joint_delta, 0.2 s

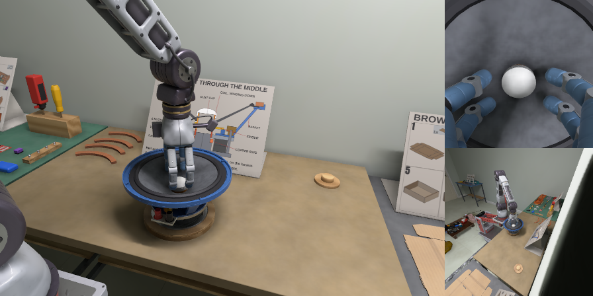R joints 28 7 130 0 43 121, 639 -176 127, 0 0 -100, -86 -52 0, 60, tips 18 -38 147, 18 38 147, -18 38 147, -18 -37 147. Torso joints 330. Base. Camera 108 -412 488, 87 21 -45, 26 -96 5

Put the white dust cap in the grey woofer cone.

R499476481500543501480t500511498i500487498m500486497r500512498 B500500500
